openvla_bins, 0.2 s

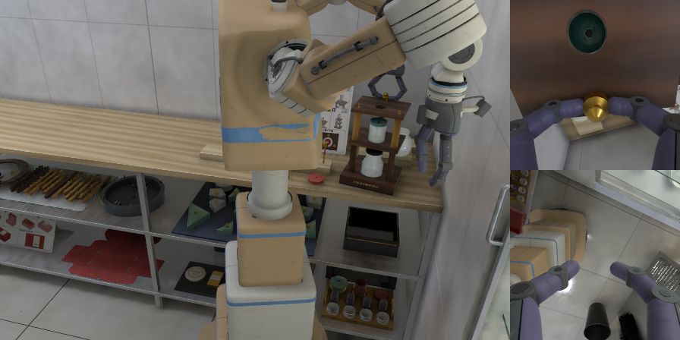R 324 4 838, 0 87 50, 10 49 -86, 33, tips 0 -25 146, 0 24 147. L 450 -240 1543, 0 87 50, -85 -26 45, 20, tips 0 19 130, 0 -17 130. Base. Camera 838, 0 -87 -49

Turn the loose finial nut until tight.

128 128 128 128 128 128 67 128 128 128 128 128 128 128 128 128 128 207 173 10 128 128 128 128 128 128 128 128 128
